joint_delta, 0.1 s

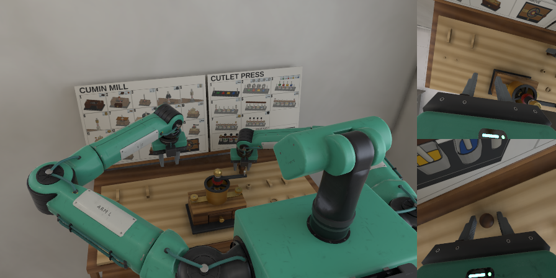R joints 89 20 -105 74 -107 68 75, 753 -111 42, 33 -9 -94, -26 -97 0, 48. L joints 106 48 -95 107 -90 86 59, 609 228 251, 25 0 -97, 1 -100 0, 41. Torso joints 650. Camera -290 343 932, 80 -23 -55, -27 -96 0

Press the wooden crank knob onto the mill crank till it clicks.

R499502502500502498498460
